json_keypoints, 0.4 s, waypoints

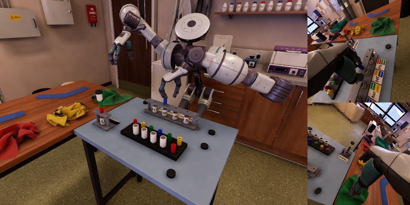R 658 -218 1152, 0 0 -100, 100 0 0, 119, tips 21 -14 152, 30 130 154, 6 130 155. L 633 116 995, -1 0 -100, -71 70 1, 32, tips 21 -32 153, 34 -84 154, 9 -84 155. Camera 1387 544 1374, -73 -52 -45, -59 81 1
{"right": {"points": [658.0, -217.9, 1271.6, 588.6, -217.8, 1151.5, 727.6, -217.8, 1151.6], "thumb": [21.3, -13.5, 151.9], "index": [30.0, 129.6, 153.6], "middle": [5.7, 130.3, 154.5]}, "left": {"points": [634.1, 116.5, 1115.5, 614.4, 134.2, 995.6, 651.2, 97.8, 995.3], "thumb": [21.5, -31.8, 153.1], "index": [33.6, -83.8, 154.4], "middle": [8.8, -84.1, 154.6]}}

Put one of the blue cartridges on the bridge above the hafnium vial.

{"right": {"points": [658.3, -218.2, 1271.4, 588.9, -218.1, 1151.3, 727.9, -218.2, 1151.5]}, "left": {"points": [636.9, 115.2, 1092.8, 616.9, 133.1, 973.0, 653.9, 96.4, 972.7], "thumb": [21.7, -31.9, 153.1], "index": [33.4, -84.4, 154.8], "middle": [8.8, -84.2, 154.6]}}
